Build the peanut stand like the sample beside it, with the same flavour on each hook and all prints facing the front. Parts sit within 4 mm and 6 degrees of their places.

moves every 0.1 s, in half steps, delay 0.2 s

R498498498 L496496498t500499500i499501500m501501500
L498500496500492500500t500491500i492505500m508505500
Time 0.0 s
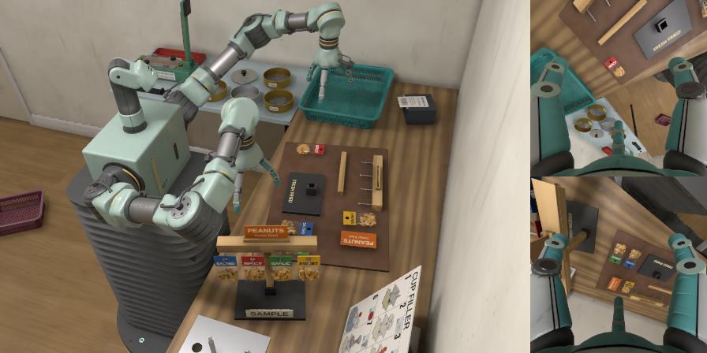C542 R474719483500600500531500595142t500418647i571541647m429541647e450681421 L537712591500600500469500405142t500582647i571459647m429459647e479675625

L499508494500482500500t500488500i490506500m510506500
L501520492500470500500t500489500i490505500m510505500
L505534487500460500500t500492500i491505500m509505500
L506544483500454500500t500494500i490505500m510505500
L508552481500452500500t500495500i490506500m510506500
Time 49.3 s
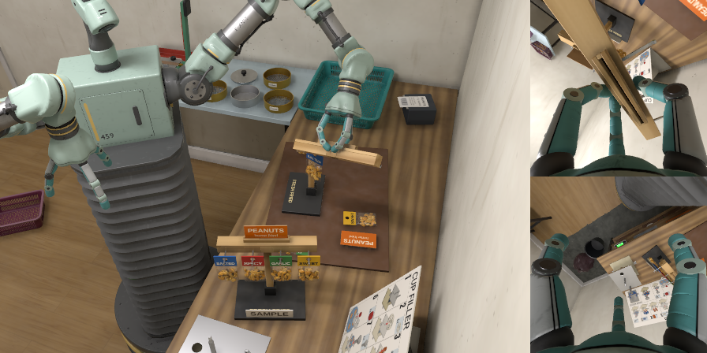C542 R389676444500600500598500521142t500418647i571541647m429541647e322638434 L533700496472573438559564549024t500531647i510489642m491488642e503612563

B498503500
Lm503512495 B492514499
B484527499
B477538499
B473544499
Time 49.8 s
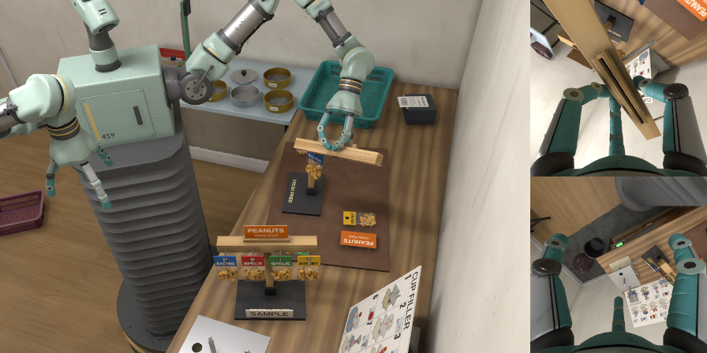C542 R390676445501600501598499520142t500418647i571541647m429541647e324638435 L534700498473574438559563549024t500531647i510489642m491488642e505612565

B473544499
B477537499
B484526499
B493512499
hold
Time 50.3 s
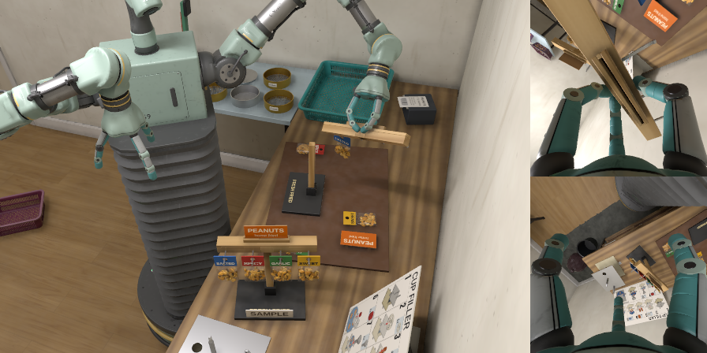C542 R412675466499600499598501521142t500418647i571541647m429541647e342637453 L556701518471573437559565548024t500531647i510489642m491488642e523612581

hold
hold
hold
hold
hold
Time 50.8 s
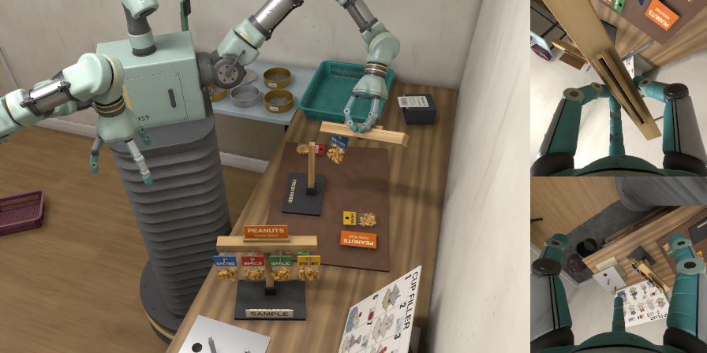C542 R409676463500600501598499520142t500418647i571541647m429541647e343638455 L553700515472574438560563549024t500531647i510489642m491488642e526611583

hold
hold
hold
hold
hold
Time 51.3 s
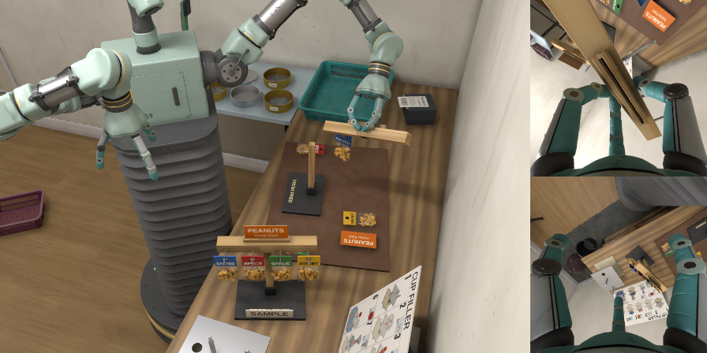C542 R412675465500600500598500520142t500418647i571541647m429541647e344638455 L556701517472573438559564549024t500531647i510489642m491488642e526612583

hold
hold
R496498502
hold
hold
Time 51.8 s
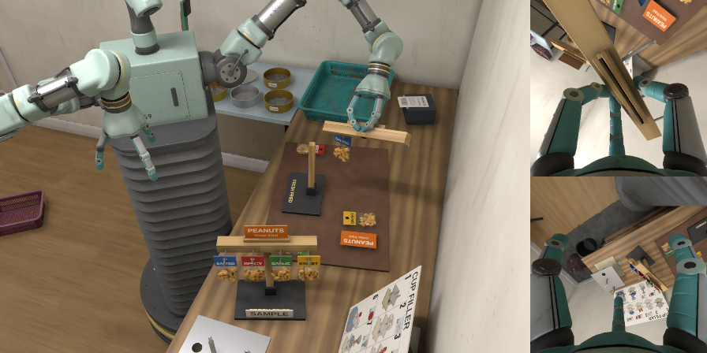C542 R411676465500600500598500520142t500418647i571541647m429541647e345638455 L555700517472573438559564549024t500531647i510489642m491488642e526612583

L499504514500506500500
L505514530500512500500
L513530553500522500500
L517540571500528500500
L521550588500534500500
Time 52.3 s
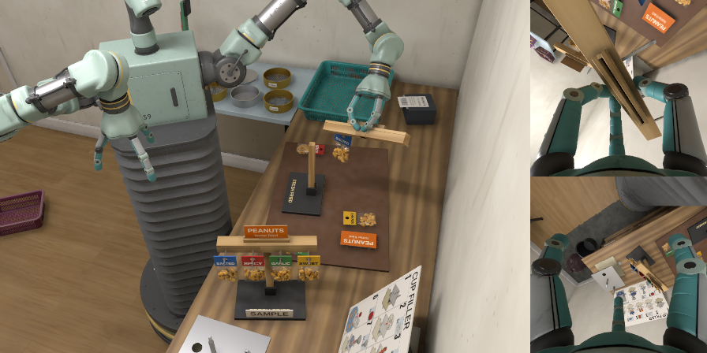C542 R410676465500600500598500520142t500418647i571541647m429541647e344638455 L555701518470573439561564547024t500531647i510489642m491488642e527613584

L522556598500538500500
L523560606500542500500
L525562608500544500500
L525560608500544500500
L525560608500546500500m503512496
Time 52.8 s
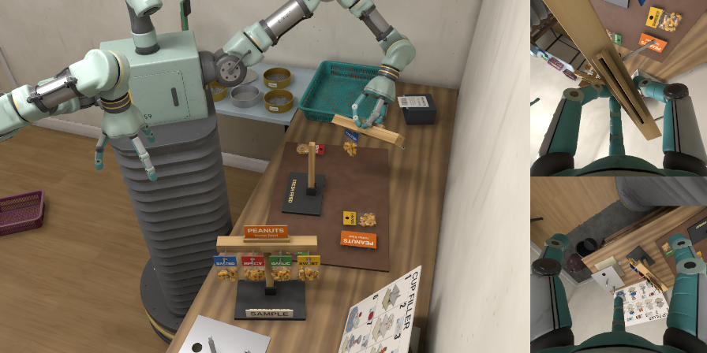C542 R411676465500600500598500520142t500418647i571541647m429541647e344638455 L560713538455573448571564529024t500531647i510489642m491488642e534625588

L525558606500546500500
L525560606502546500500
L525560604502544498500
L522560602500544498500
L520560594500542500500i497510497
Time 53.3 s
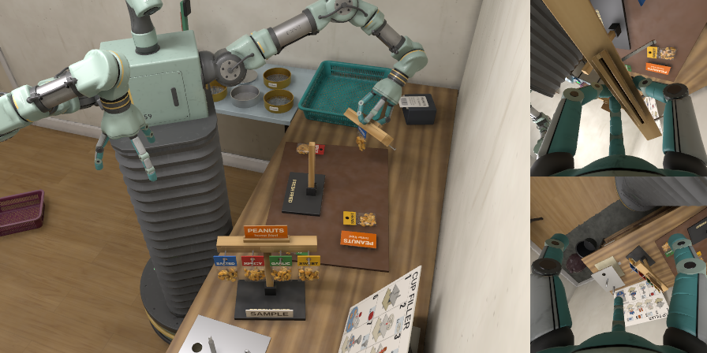C542 R411676465500600500598500520142t500418647i571541647m429541647e344638455 L566726560441573465576565505024t500531647i510489642m491488642e542641589

L514558583500538500500
L506552562500532500500
L498544542500524500500
L494530525500516500500
L493518513
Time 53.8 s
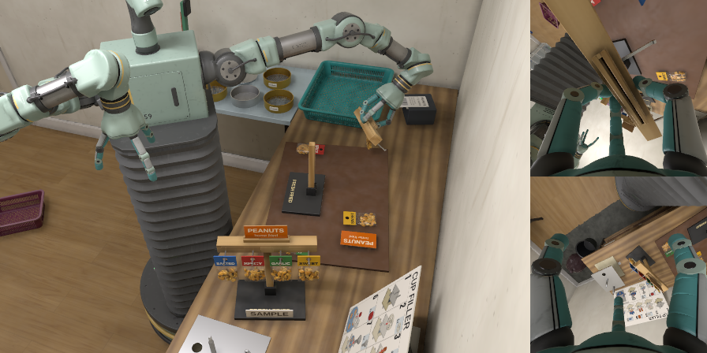C542 R411676465500600500598500520142t500418647i571541647m429541647e344638455 L570738576434573481575565486024t500531647i510489642m491489642e548658585

L495506507502504498500
hold
hold
hold
hold
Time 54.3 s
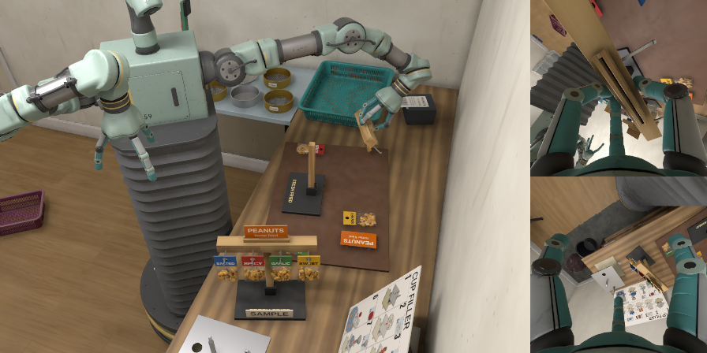C542 R411676465500600500598500520142t500418647i571541647m429541647e344638455 L569742580433573486574564481024t500531647i510489642m491489642e549662584

hold
hold
hold
L492500499500502498500m502513496
L487506495502504496500
L483516496
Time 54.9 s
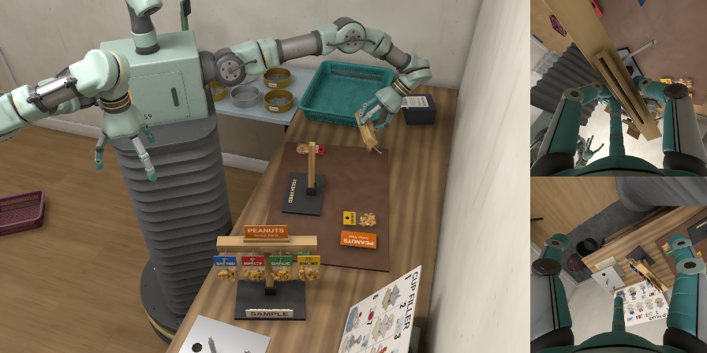C542 R411676465500600500598500520142t500418647i571541647m429541647e344638455 L569742580433573486574564481024t500531647i510489642m491489642e549662584

L481522496
L474524501i496508496m505509496
L464522504
L450516503
L440510504
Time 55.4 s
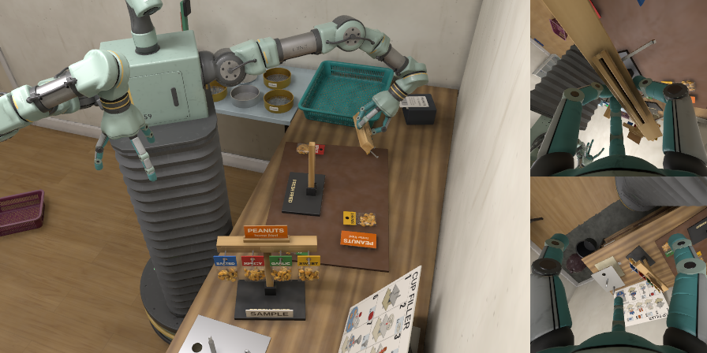C542 R411676465500600500598500520142t500418647i571541647m429541647e344638455 L567746579434574488575563480024t500531647i509489642m491489642e548661584

L430510505
L424514506
L424522506
L426530504
L436538504501500506500
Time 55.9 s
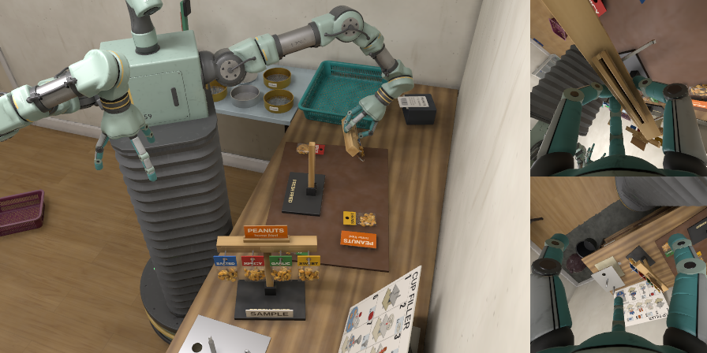C542 R411676465500600500598500520142t500418647i571541647m429541647e344638455 L555750580434574488575563480024t500531647i509489642m491488642e546654587

L446542503501502512500
L462544504502506520500
L476544504501508528500
L488544503501508532500
L494544503501508530500
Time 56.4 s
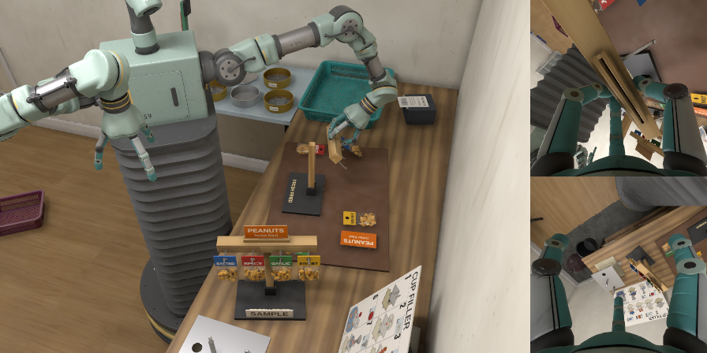C542 R411676465500600500598500520142t500418647i571541647m429541647e344638455 L543758580430571489571567480024t500531647i509489642m491488642e547656587

L496538504503506526500
L494532505502506520500
L494524505501504514500
L494516503499502510500
L494510501
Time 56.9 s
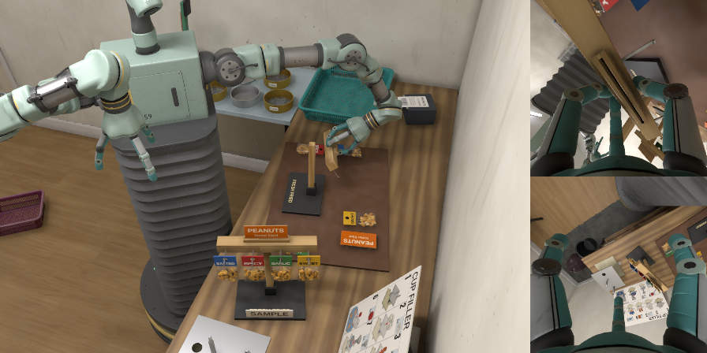C542 R411676465500600500598500520142t500418647i571541647m429541647e344638455 L541766581418556493556580478024t500531647i509489642m491488642e550676580

L494508501
hold
L492502503
L488500503
L484498502
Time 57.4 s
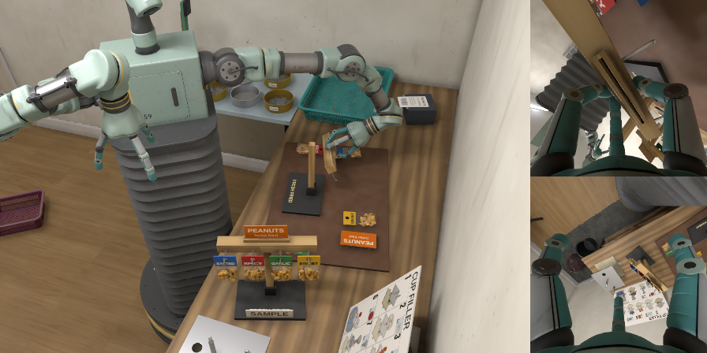C542 R411676465500600500598500520142t500418647i571541647m429541647e344638455 L540770581414551494551583477024t500531647i509489642m491488642e550682579

L480496502
L478492502
L476486502500500496500
L476474502499498492500
L476462502501498486500
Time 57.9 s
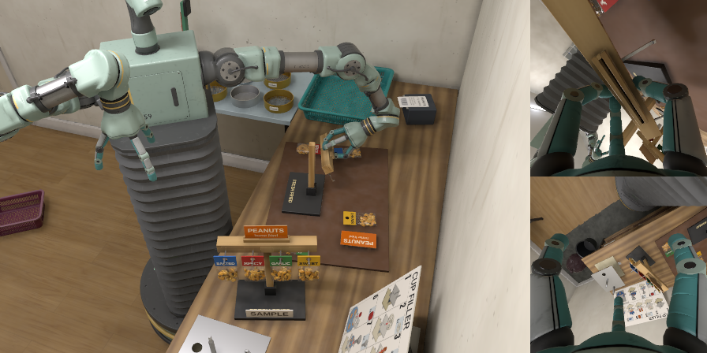C542 R411676465500600500598500520142t500418647i571541647m429541647e344638455 L538770581414551494551583477024t500531647i509489642m491488642e550681579

L478454502500496484500
L482460500499496486500
L488472501
hold
L498492500500500498500
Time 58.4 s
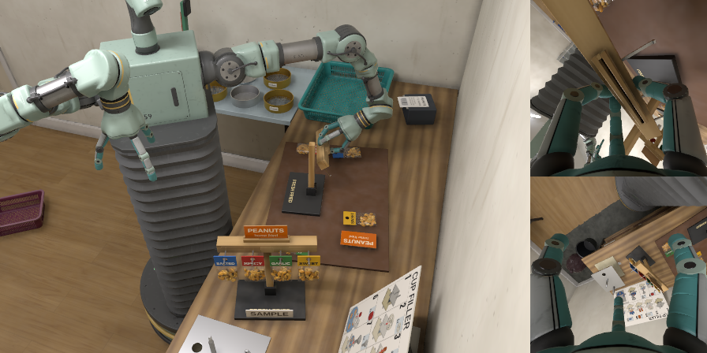C542 R411676465500600500598500520142t500418647i571541647m429541647e344638455 L534765581418557493557579478024t500531647i509489642m491488642e549667583

hold
hold
hold
L496496502
hold
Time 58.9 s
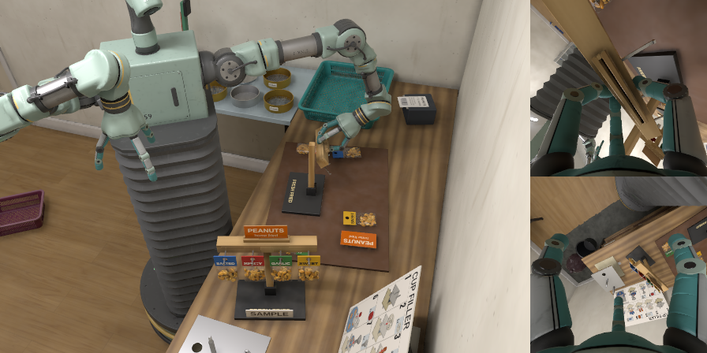C542 R411676465500600500598500520142t500418647i571541647m429541647e344638455 L533763581420560492560577478024t500531647i509489642m491488642e549664584

hold
hold
L498498502
hold
L498498502
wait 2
L491492509501506506500m505511496
L482490516501512512500
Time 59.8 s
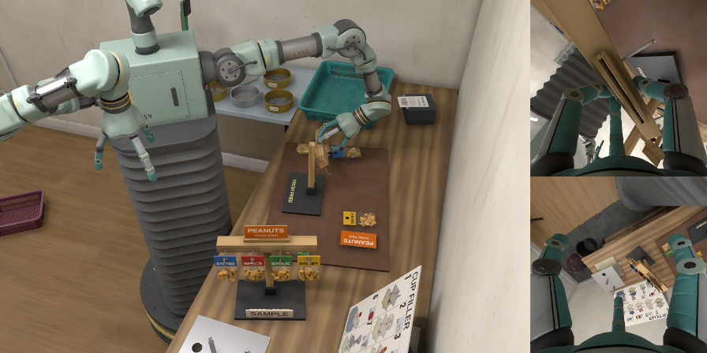C542 R411676465500600500598500520142t500418647i571541647m429541647e344638455 L533763581420560492560577478024t500531647i509489642m491488642e549664584

L472494525502518520500
L467502531502520522500
L469510529502520522500
L476514523504518520500
L483512514501512514500
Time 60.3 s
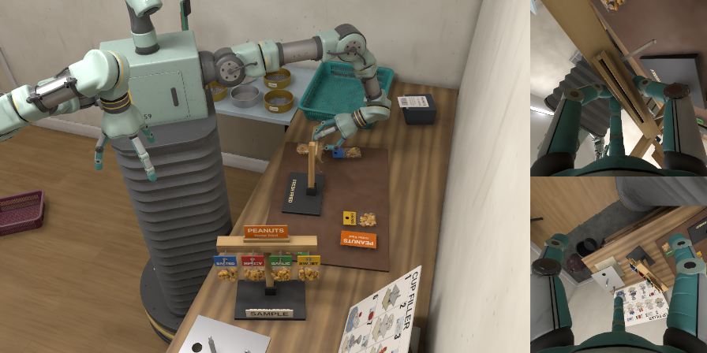C542 R411676465500600500598500520142t500418647i571541647m429541647e344638455 L529762585414551501549583474024t500531647i509489642m491489642e549668583

L491508509501508508500
hold
hold
hold
L498504500498498502500
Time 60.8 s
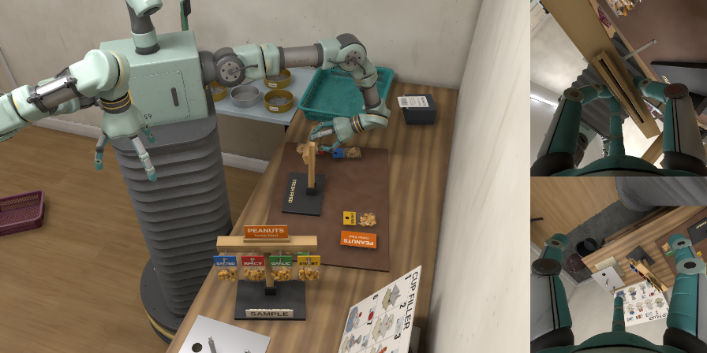C542 R411676465500600500598500520142t500418647i571541647m429541647e344638455 L527765588410544508540587471024t500531647i509489642m491489642e550675581

L502514500496496502500
L504520498
L506520497
L504518496
L504514496
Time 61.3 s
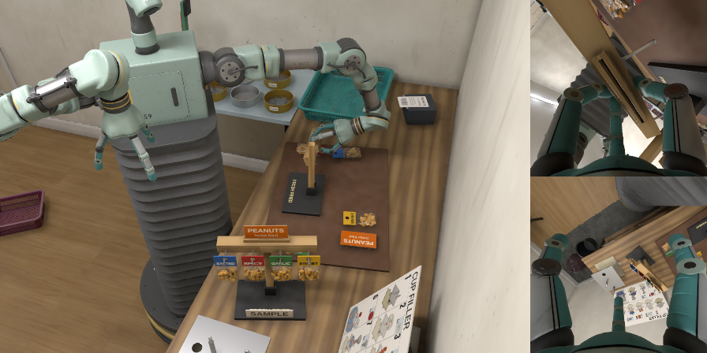C542 R411676465500600500598500520142t500418647i571541647m429541647e344638455 L527767588410543506539587471024t500531647i509489642m491489642e550678580

L502510498500500500500
L502506500
L504502500
L508500499m505509495
L512498499500500500500
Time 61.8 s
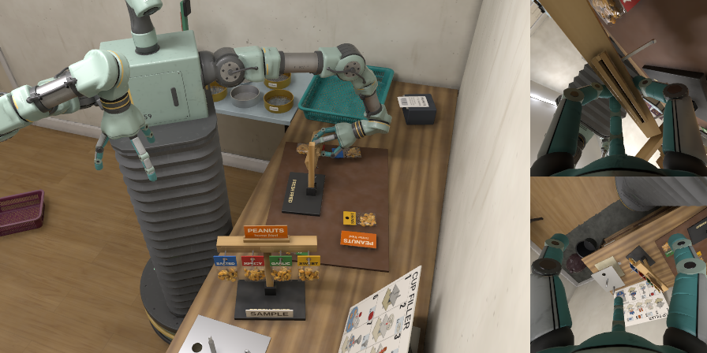C542 R411676465500600500598500520142t500418647i571541647m429541647e344638455 L529770587410543506539587471024t500531647i509488642m491489642e550682579

L512498499
L508494499500498496500
L502490500497498490500
L496480500496496480500
L488470503495494472500
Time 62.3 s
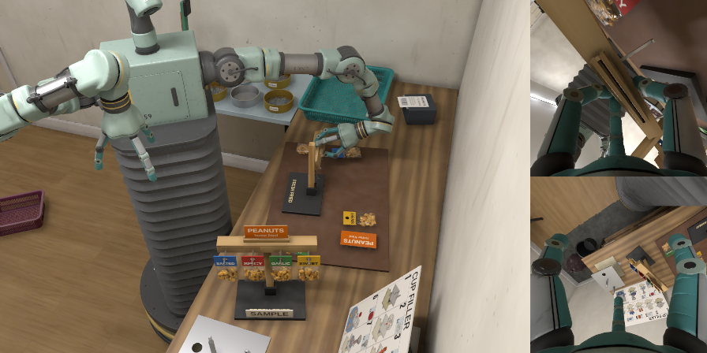C542 R411676465500600500598500520142t500418647i571541647m429541647e344638455 L531770586410543505540587471024t500531647i509488641m491489642e550684578

L478460504493492467500
L470454505492490461500
L464452506492488459500e476372543
L460452506494488458500
L460452506495490470500
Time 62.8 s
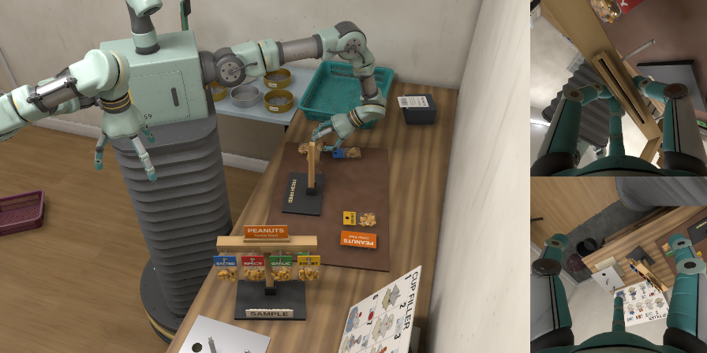C542 R411676465500600500598500520142t500418647i571541647m429541647e344638455 L528765587421561499559575470024t500531647i509488642m492488642e549666583

L462450506
L461450508
L457452510500500498500
L451458511
L445462512
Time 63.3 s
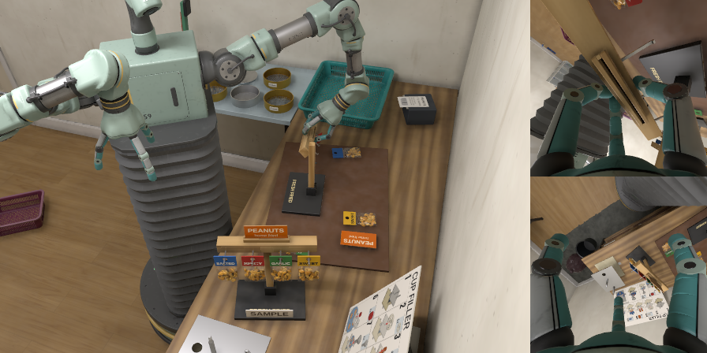C542 R411676465500600500598500520142t500418647i571541647m429541647e344638455 L521756587432573494571564472024t500531647i509488642m492488642e543645590

L443470512
L443474512
L449476511
L457472508
L467468507
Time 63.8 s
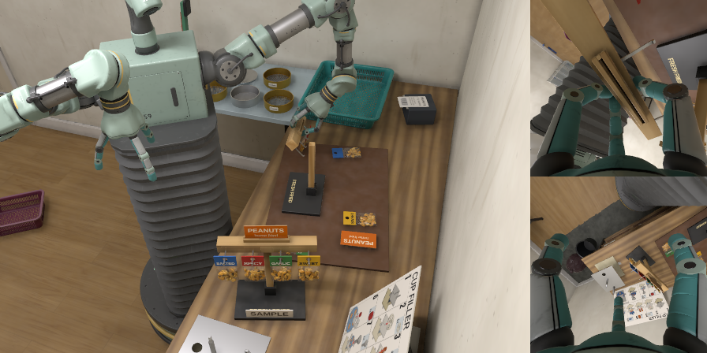C542 R411676465500600500598500520142t500418647i571541647m429541647e344638455 L510749590432573494571564471024t500531647i509488642m492488642e540637591

L476464504
L486464503
L492466503
L496474502
L498482502
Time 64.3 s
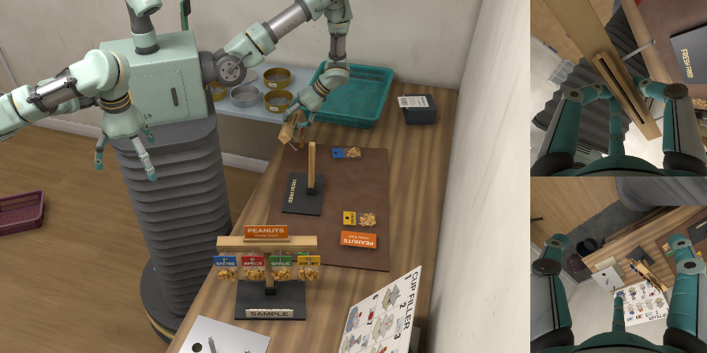C542 R411676465500600500598500520142t500418647i571541647m429541647e344638455 L505743591432573494571564471024t500531647i509488642m492488642e537631592

hold
hold
hold
hold
hold
